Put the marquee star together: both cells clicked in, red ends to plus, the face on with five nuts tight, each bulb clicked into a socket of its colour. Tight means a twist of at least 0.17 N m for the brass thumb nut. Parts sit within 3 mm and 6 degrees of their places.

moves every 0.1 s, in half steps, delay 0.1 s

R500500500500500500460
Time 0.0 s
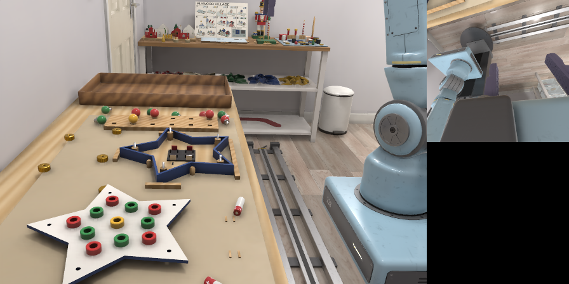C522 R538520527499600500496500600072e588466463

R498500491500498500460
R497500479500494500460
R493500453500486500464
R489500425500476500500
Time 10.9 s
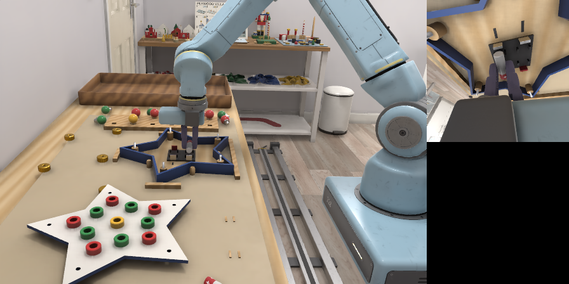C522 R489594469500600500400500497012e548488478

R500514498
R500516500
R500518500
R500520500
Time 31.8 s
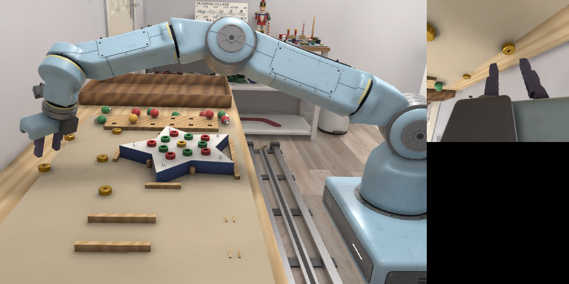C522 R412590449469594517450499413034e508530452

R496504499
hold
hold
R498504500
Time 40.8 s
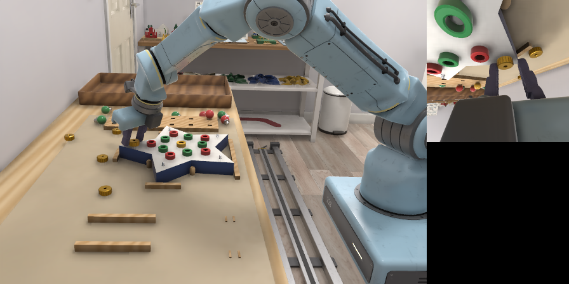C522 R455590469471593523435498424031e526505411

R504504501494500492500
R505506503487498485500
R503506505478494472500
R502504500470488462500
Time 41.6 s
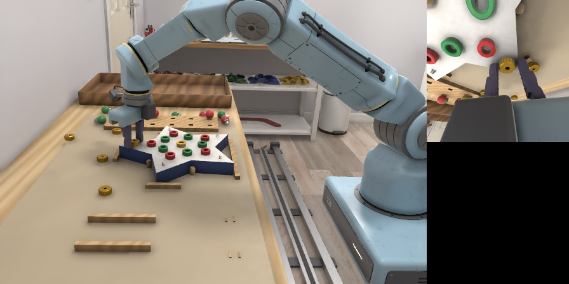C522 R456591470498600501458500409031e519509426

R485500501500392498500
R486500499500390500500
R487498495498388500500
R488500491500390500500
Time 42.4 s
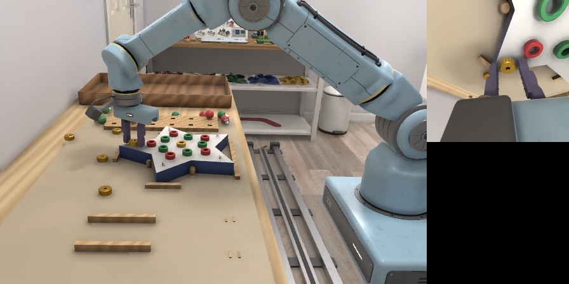C522 R451591468499600500593501464031e520506442

R501500486500390500500
R503500486500390500500
R507500487500388500500
R511500490500392500500
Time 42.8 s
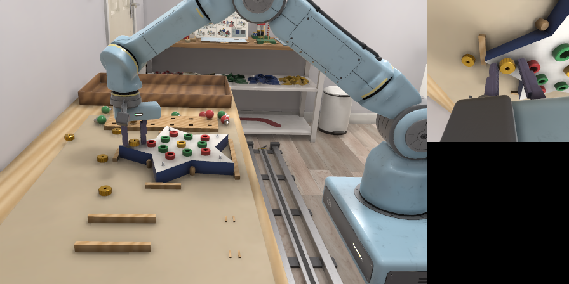C522 R451591465499600500589501545031e522504448

R512500493500392500500
R514500493502390500500
R514500495502390500500
R515500499500388500500
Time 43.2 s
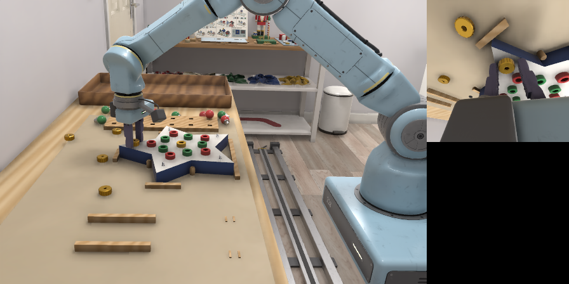C522 R453591463499600500528500596031e525501454

R514500503500390498500
R513500505500390500500
R513500507500390500500
R509500513500392500500
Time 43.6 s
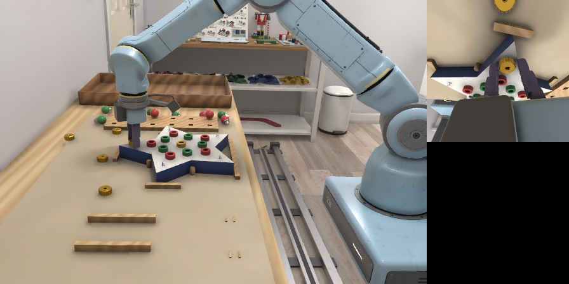C522 R456591463499600500447500585031e527500462

R507502512500392500500
R505502514500392500500
R503500513500396500500
R499500514500396500500
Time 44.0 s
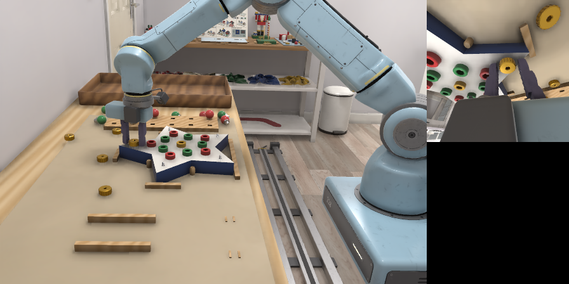C522 R458592466500600500402499518031e529501470

R497500514500400500500e503518538
R495500511500406500500
R494500507500424500500
R492500500500450500469
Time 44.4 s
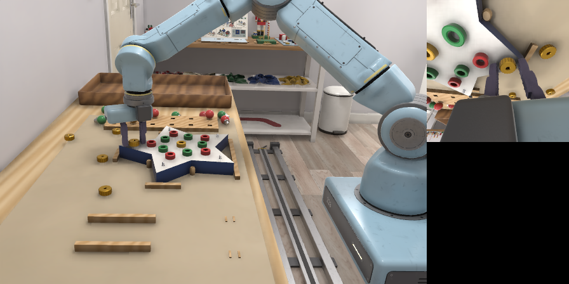C522 R458591469499600500416500446031e530504477

R494500499498474500500
hold
R500500500500498500500
hold
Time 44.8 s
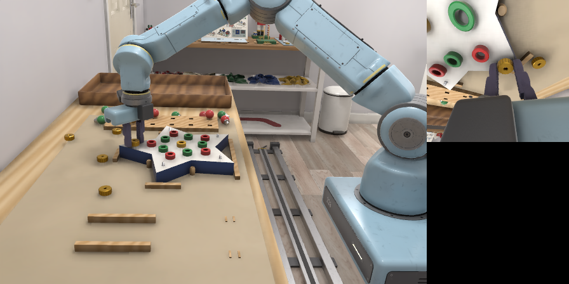C522 R456591469499600500431499427024e530506479

hold
hold
hold
R502500499500528500500
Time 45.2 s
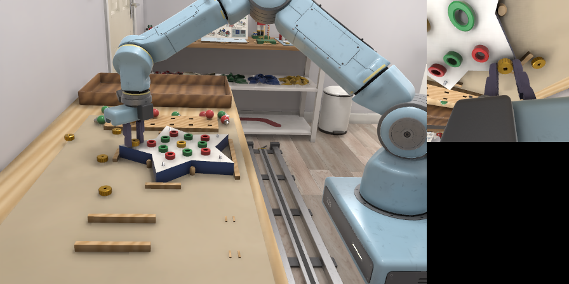C522 R456591469499600500432499427023e530506479

R503500497500560500500
R503500495500582500500
R504500493500596500500
R502500490500604500500
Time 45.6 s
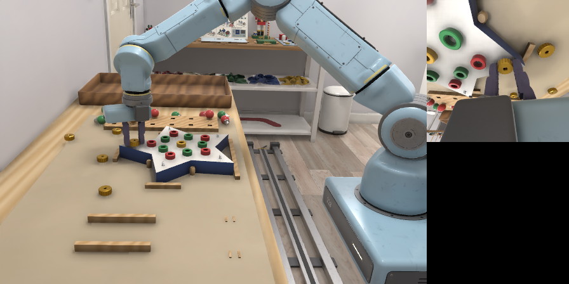C522 R457591468499600500406499467023e530504476

R500500490500606500500
R498500489500608500500
R496500491500610498500
R494500492500610498500
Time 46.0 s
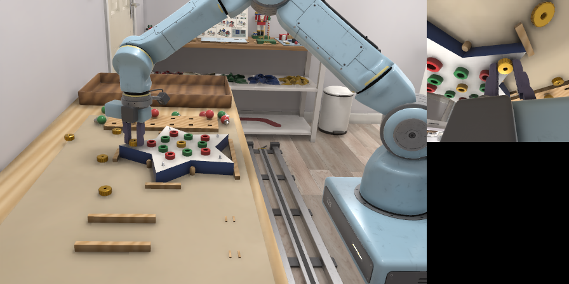C522 R457591466499600500411499545023e529501468

R492500492500610500500e491498469
R491500494500610500500e491500471
R491500496500612500500
R490500498500610500500
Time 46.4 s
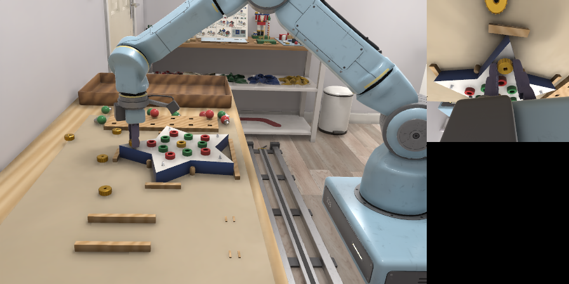C522 R455591464499600500473500596023e527501461

R490500500500610500500
R489500503500612500500
R491500504500612500500
R492500506500610500500
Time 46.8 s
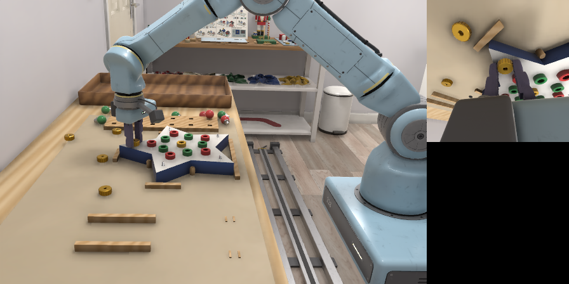C522 R453591464499600500553500585023e524502453

R492500508500610500500
R496500509500610500500
R498500510500608500500
R500500510500610500500
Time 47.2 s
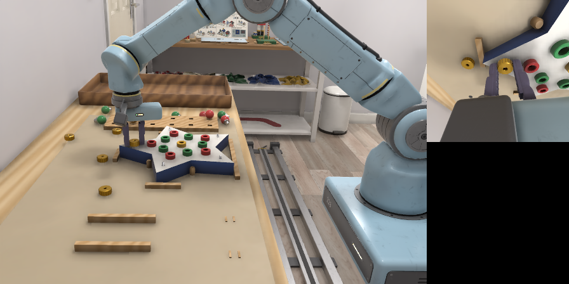C522 R452592466500600500598500518023e522504446

R502500511500610500500
R504500509500610500500
R504500509500610500500
R506500508500610502500e496506474
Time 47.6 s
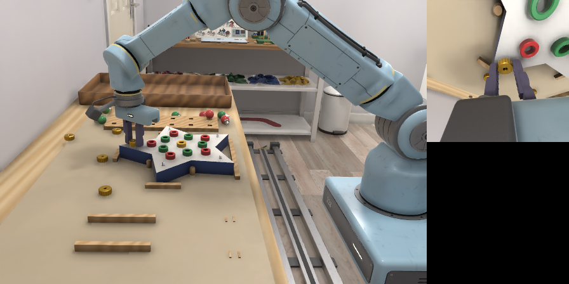C522 R452592468500600500580500440023e520506440

R509500506500612502500e496506472
R509500504500610500500e496508466
R510500502500612500500
R510500500500612500500
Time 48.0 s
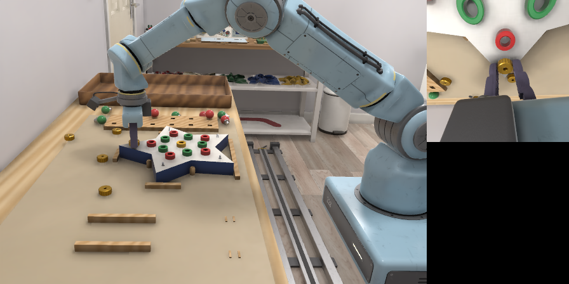C522 R454592469500600500509500400023e519508433

R509500498500610500500
R507500496502594500500
R505500495502576500500
R502500499500546500500
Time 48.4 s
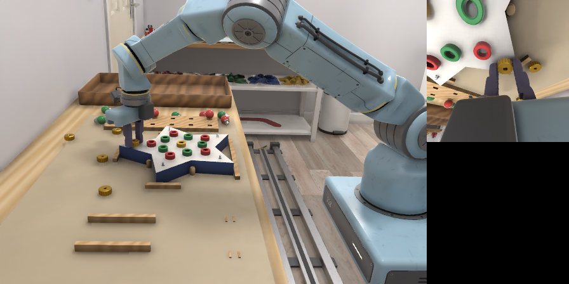C522 R456592469499600500438499422023e518511425

R500500500e497510487
Re498508493
hold
R500500500500500500500
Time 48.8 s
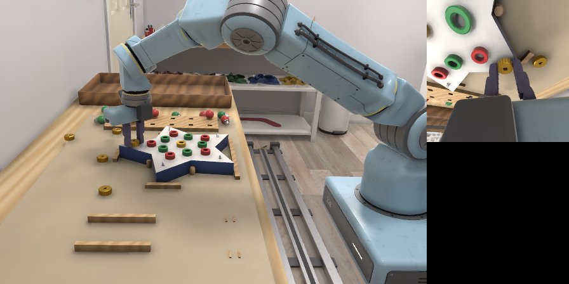C522 R456592468499600499428499431023e517513421

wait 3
R500500500500500500510
R500500500500500500508
R500500500500498500500
hold
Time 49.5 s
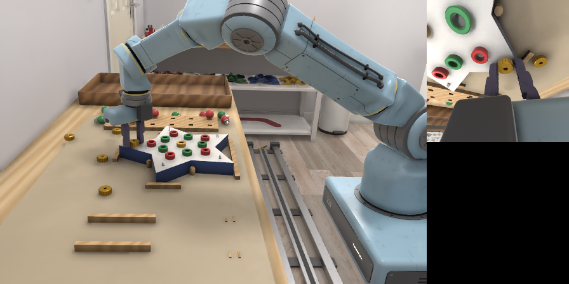C522 R456592469499600500427499431032e517513421

R498500500
R499500504500482500500
R498500508500456500500
R496498509500428500500
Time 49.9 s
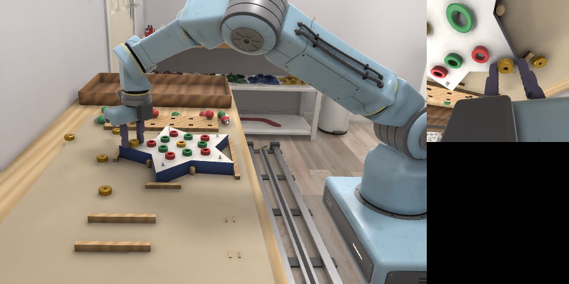C522 R456592469499600500432499427031e517513422

R490498508500404500500
R486500505500394500500
R485500501500392500500
R486500497500390500500
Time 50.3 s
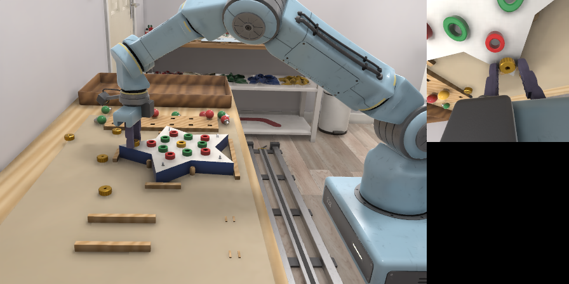C522 R454592470500600500491500400031e518509430

R487500495500390500500
R487500493500392500500
R490500491500390500500
R493500488500392500500
